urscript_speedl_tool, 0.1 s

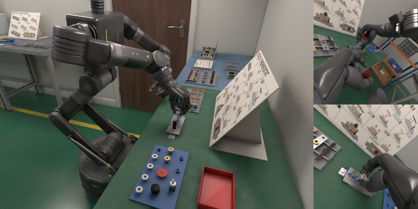R 95 430 695, -1 100 -9, 95 -2 -31, 12, tips 15 32 124, 24 59 125, 6 59 126, -10 41 59, -22 40 53. L -8 421 850, -67 21 -71, -73 0 68, 19, tips 15 -23 125, 15 -71 125, 6 -44 74, -10 -40 66, -21 -39 60. Base. Camera 491, 1 50 87, 100 -1 0

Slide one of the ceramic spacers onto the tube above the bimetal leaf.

speedl(in_tool([0.008, 0.005, 0.005, 0.05, -0.26, -0.02]), a=5) # right
rq_move(255) # right
set_thumb([0.000, 0.000, 0.000]) # right
set_index([0.000, 0.000, 0.000]) # right
set_middle([0.000, 0.000, 0.000]) # right
set_ring([0.000, 0.000, 0.000]) # right
set_little([0.000, 0.000, 0.000]) # right
speedl(in_tool([0.000, 0.000, 0.000, 0.00, 0.00, 0.00]), a=5) # left
rq_move(203) # left
set_thumb([0.000, 0.000, 0.000]) # left
set_index([0.000, 0.000, 0.000]) # left
set_middle([0.000, 0.000, 0.000]) # left
set_ring([0.000, 0.000, 0.000]) # left
set_little([0.000, 0.000, 0.000]) # left
set_base([0.000, 0.000, 0.00])
